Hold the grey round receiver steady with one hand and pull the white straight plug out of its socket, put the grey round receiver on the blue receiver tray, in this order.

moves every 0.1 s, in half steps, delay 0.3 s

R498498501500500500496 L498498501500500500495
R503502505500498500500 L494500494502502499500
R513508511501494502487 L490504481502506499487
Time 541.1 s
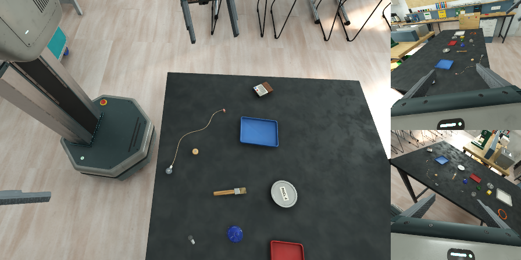C566 R437603241577562513532480407128e334628239 L519614374522542412403497475128e458629490

R528522523502486504500 L480510454506512499500
R549536535503478505488 L468518424511518499486
R563550545506470506500 L458524398514524497500
R573558551506466506488 L452530382519528497486
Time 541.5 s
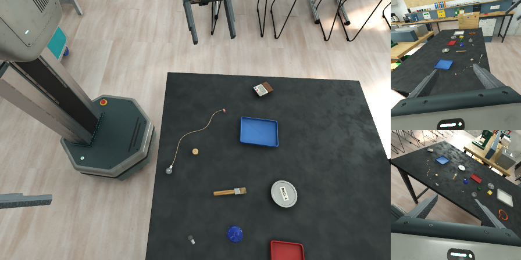C566 R439604242576563515534480408113e334627238 L517615371520543412403498477110e459629489

R578562556506464506500 L449532375519530497500
R577566558506462506488 L448534374519532497486
R575566559506462506500 L446538375519532497500
R574568560506462506488 L446540375519532497485
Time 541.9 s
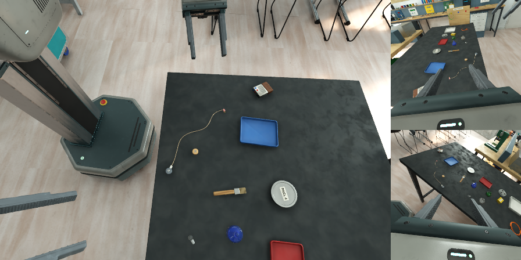C566 R448611248571565527548484414089e338626236 L512618357510549414401500489082e465628479

R574570560507462508500 L447542376520532496500
R571572560507462508488 L448544378520530496486
R568574559506462506500 L447550381520530496500
R564574559506462506488 L448554383519530497487
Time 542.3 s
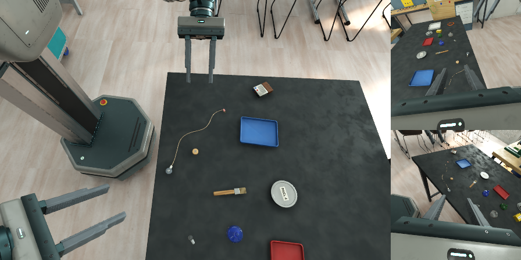C566 R460622257561567543565489425065e346623231 L505625337496558418400502506053e474626462

R559578559506462506500 L447560385519532497500
R556580561506462506500 L449566389518532495500e502484365
R550582559506464506500 L451574397518530495500
R545584558506468506500 L456580406516526496500
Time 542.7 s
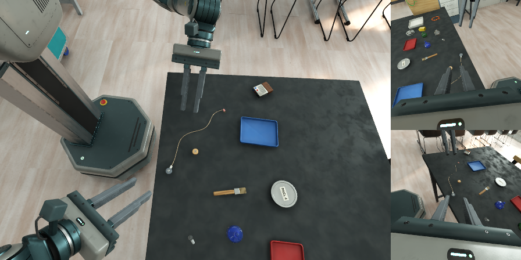C566 R470634266548567556579494439041e357620227 L497633318484566427403502523026e479623442

R535574552503476505500 L464576424512518496500
R524558540 L473564446
R513536527 L484544470
R504518516 L491522487
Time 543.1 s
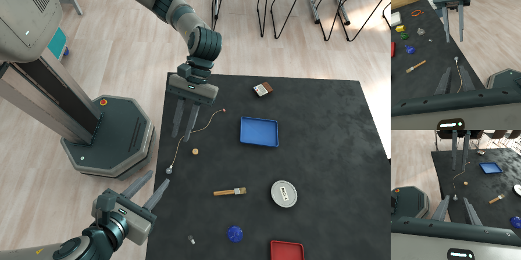C566 R479649276532567567590500457041e375625229 L490646300473573438408500539026e479620418

L495508496500500500500
hold
hold
hold
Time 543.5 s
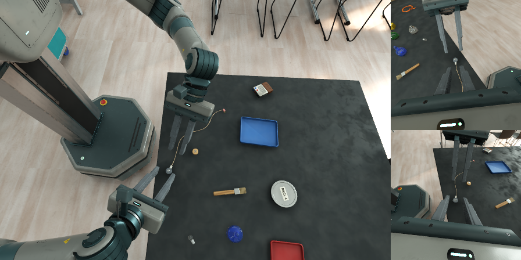C566 R481653279530567568591500459041e377627231 L488652296473574439409500541026e477622414

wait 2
L497496504
R497496504 L497494504
hold
L497496504
hold
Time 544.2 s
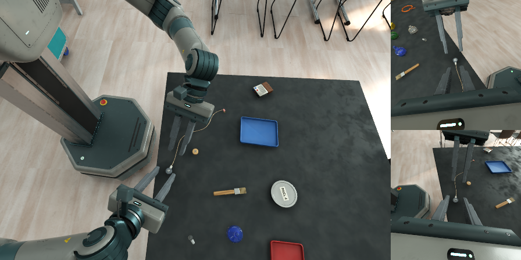C566 R481654279530567568591500459041e377627231 L488652296472574439409500541026e477622414

hold
R503508510499502498497
R508520519 L497500499
R510530527500502500497 L496502497
R510534527500502500500 L495506496500500500497
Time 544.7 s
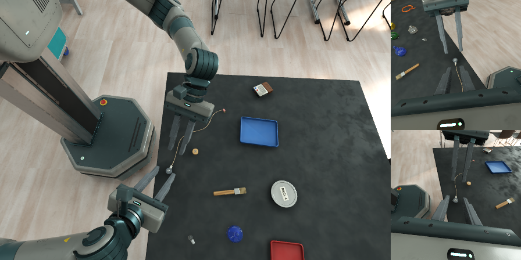C566 R481653279530567568591500459041e377627231 L488652296473574439409500541026e477622415

R510530522 L494508494
R507524517 L493508492500502500500
R504516512 L493508492
R501510506500500500463 L493508492
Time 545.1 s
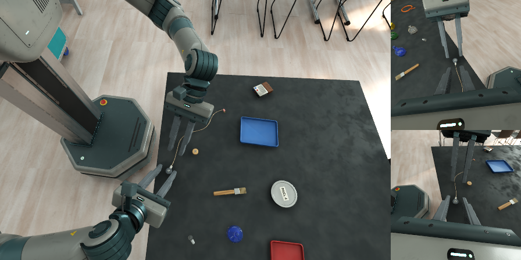C566 R482657282531567567591500458037e378630232 L488652295472574439409500541024e477622414

R500504504 L494508494
R499500503500500500500 L493508492
R497488504 L495510491
R497476504 L495510491
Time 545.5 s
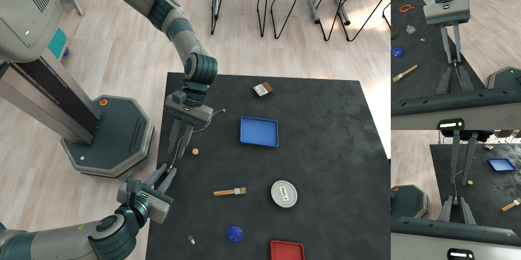C566 R483661284531567567591500458019e378632234 L487654294472574439409500542023e476622413

R497466504e507494496 L494506494499502498500
R498462501 L496502497
R499472503 L496500500
R498482501
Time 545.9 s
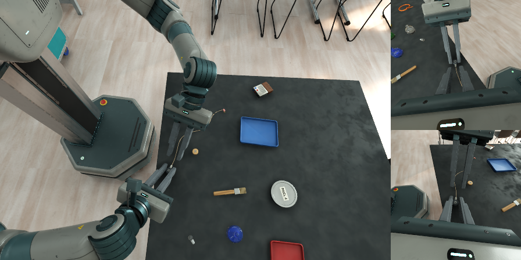C566 R483660284531567567591500458018e379631234 L487656292472574439409500542023e476622411

hold
L498498501
hold
hold
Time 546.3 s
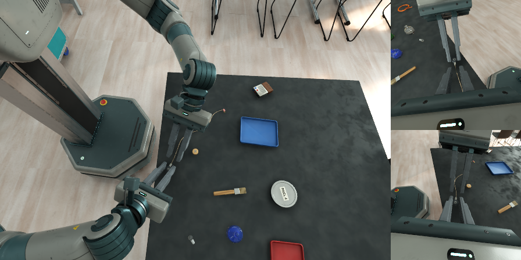C566 R483655284531567567591500458018e379630233 L486656292472574439409500543023e475623411

R499498503 L497500499500500500497
L495504496500500500496
L492508489
L489512483
L489512483
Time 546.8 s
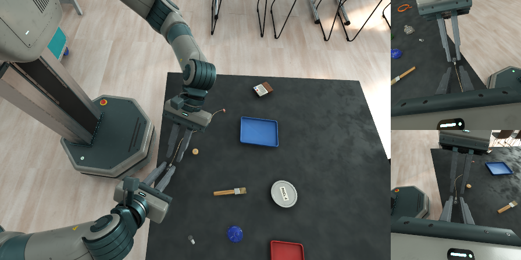C566 R483655284531567567591500458018e379630233 L486656291472574439410500543019e475623410

L490508485
L492504489
L493500492
L495500496
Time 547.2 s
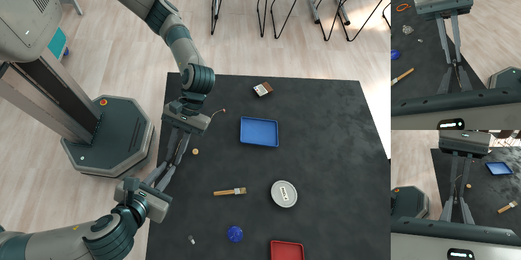C566 R483655284531567567591500458018e379630233 L485658289472574440410500543019e475623408

hold
hold
L499498503500500500481
hold
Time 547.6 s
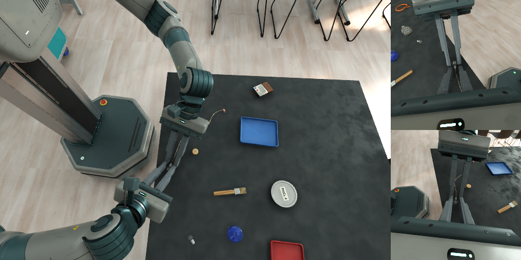C566 R483655284531567567591500458018e380630233 L484659287472574440410500543019e474623407

hold
hold
hold
L500498504
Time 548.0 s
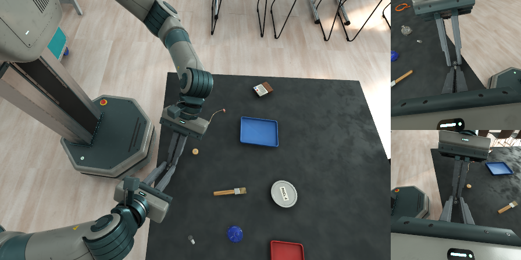C566 R483655284531567568591500458019e380630233 L484659287472574440409500543005e474623407

L502498508
L502498512
L505498518
L509498525
L512498530502500499500
L513496532511500494500
L514496534524500489500
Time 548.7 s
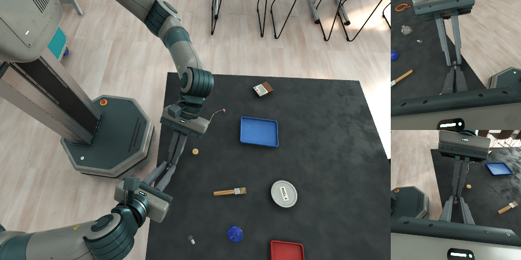C566 R483655285531566568591500458019e380630233 L485659288472574439410500543005e474623407

L514504534534500484500
L512512530538500482500
L511516524533500485500
L507514517523500488500e502476470
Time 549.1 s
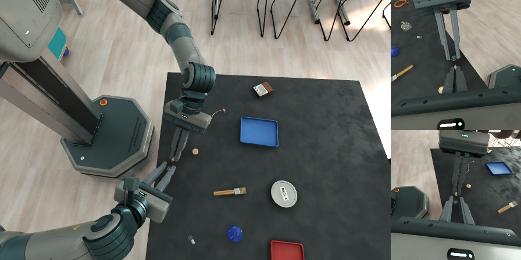C566 R483655284531567567591500458019e380630233 L487659292473577443409500542005e476622410

L503508510514500492500
hold
hold
hold
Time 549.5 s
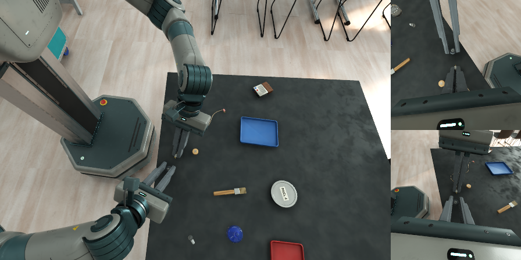C566 R483655284531567567591500458019e379630233 L489661296480588458410500543005e478615406

hold
L499500503500500500511
hold
hold
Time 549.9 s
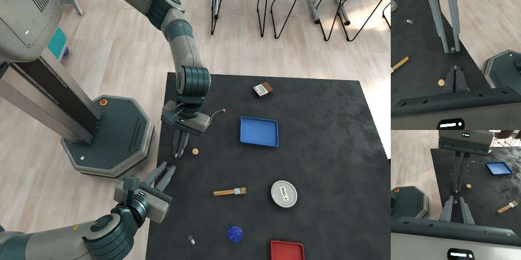C566 R483655284531567567591500458019e379630233 L489662296481590460409500542005e478614404

hold
R502490504500502500500 L497492504
R507476505500504500500 L498480508
R528462514500510500500 L499458514494496501503
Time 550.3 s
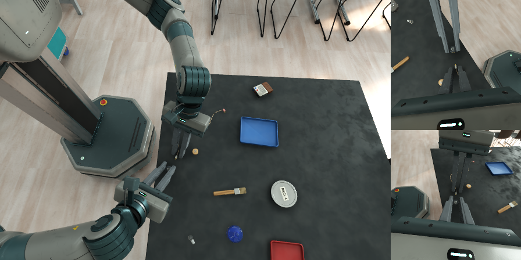C566 R483655284531567567591500458019e379630233 L489662296481590460409500542016e478614404

R561448528500514500500 L501434522482488505500
R594446544499520498500 L501416536473482510500
R619450556499524498500e612518535 L498410551468478513500
R633460560499526498500e621522548 L496414564465476512504
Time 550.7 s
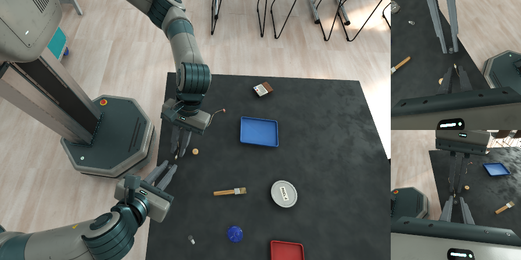C566 R485652285533567567589500455019e381630233 L489659297482589459409500542019e479614405

R636470563499528498500e624522558 L489422572465474512500
R639478564499528498500e624518565 L488438570468478513500
R641486563499528498500e622516570 L487454559475482509500
R642492564499528498500 L491472541483490507500
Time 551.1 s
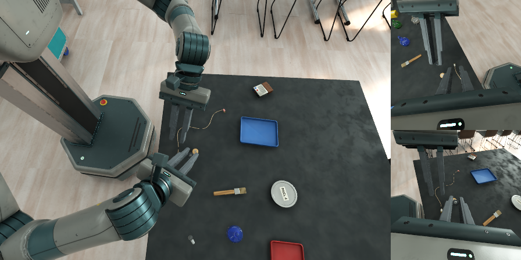C566 R503645293540567562584500445019e396631237 L489646305483580443405501530023e481617419

R643500563499528498500
R641506563499528498500 L497492511495498503500
R641514563499528498500
R635524561499528498500
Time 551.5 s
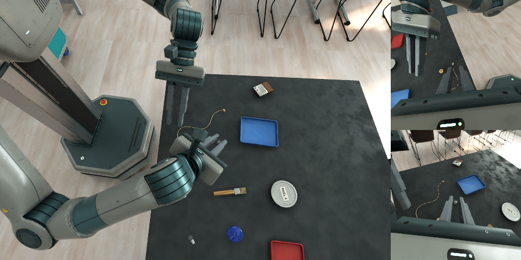C566 R525644303549567556575500434019e414634247 L487639313486572432402501521023e478624434

R629538558499528498500
R605546548499524498500
R574548533499518498500e542512568
R542540518499514498500
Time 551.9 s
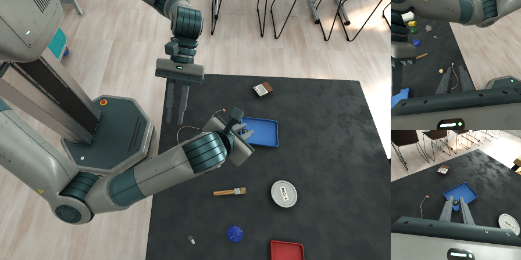C566 R546646313556567548565500424019e431634260 L487639314486571431402500520023e478625436

hold
hold
hold
R498500501500500500500
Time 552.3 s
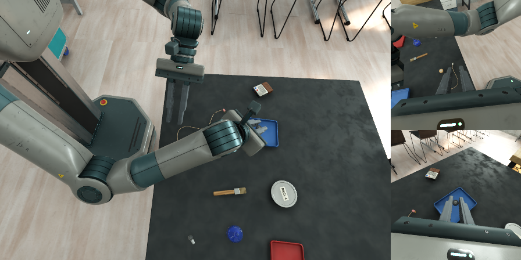C566 R559653318561567542557500418019e439636272 L487639314485571431402500521023e478625436

hold
R499498503
R499502503
R499512503
R498522501
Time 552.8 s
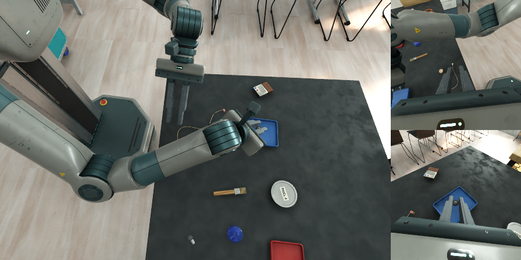C566 R559654318562567542556500417019e438636272 L487639314485571431402500521023e478625436

R498528501
R498526501
R499520503
R499512503
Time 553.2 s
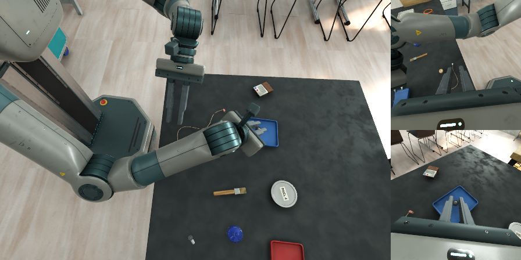C566 R559656318562567542556500417019e438637273 L487639314485571431402500521023e478625436

hold
hold
hold
R496500502500500500513
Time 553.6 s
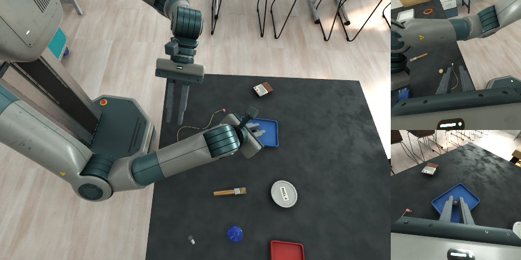C566 R559660318562567542556500417019e437638273 L487639314485571431402500521023e478625436

hold
hold
hold
R497488499
R494476497
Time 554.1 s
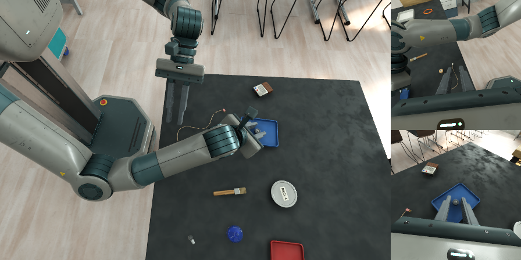C566 R559660318562567542556500417032e437638273 L487639314485571431402500521023e478625436

R484452491
R470426482
R454406473
R443398465
R440408464e484478454
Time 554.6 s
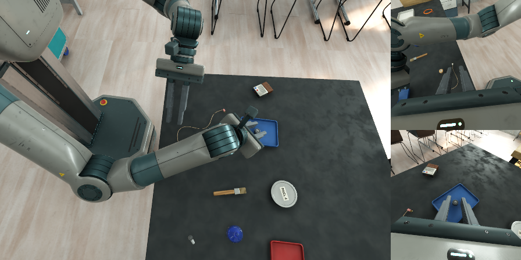C566 R558658317562567542556500417032e437637272 L487639314485570431402500521023e478625436

R449426469
R464452479
R478472489
hold
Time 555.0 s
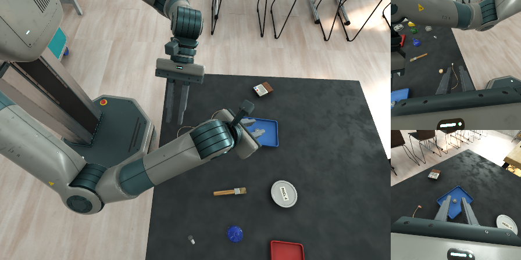C566 R551643312562566542556500417032e435634264 L487639314485570431402500521023e478625436

hold
hold
hold
R499498503
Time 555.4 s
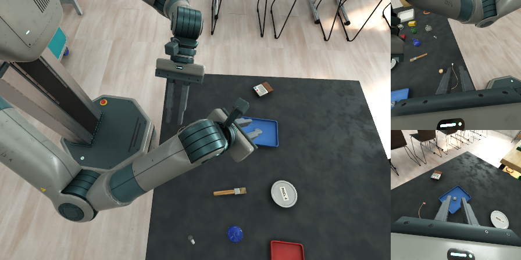C566 R547638309562567542556500417032e433633261 L487639314485571431402500521023e478625436

hold
hold
hold
hold
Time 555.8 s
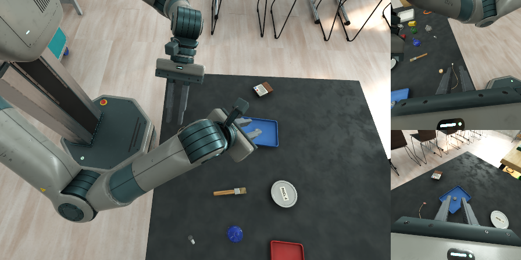C566 R546637309562567542556500417032e433633261 L487639314485571431402500521023e478625436

hold
hold
hold
hold
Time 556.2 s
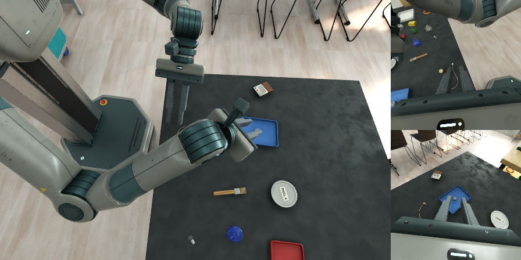C566 R547638309562567542556500417032e433633261 L487639314485571431402500521023e478625436

done
